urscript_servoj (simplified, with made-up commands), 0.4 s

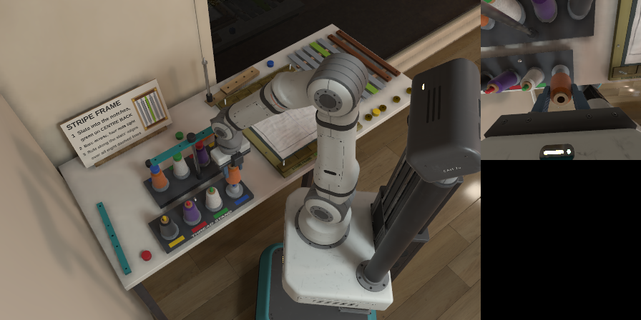R joints 24 1 139 0 40 25, 344 -125 954, -1 0 -100, -75 -66 1, 41. Torso joints 469. Base. Camera 213 562 1998, 9 -57 -82, -99 -10 -4
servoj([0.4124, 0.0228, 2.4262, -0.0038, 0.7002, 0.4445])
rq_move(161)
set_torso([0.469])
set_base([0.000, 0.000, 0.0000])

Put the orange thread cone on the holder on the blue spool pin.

servoj([0.4128, 0.1634, 2.4803, -0.0054, 0.5041, 0.4455])
rq_move(183)
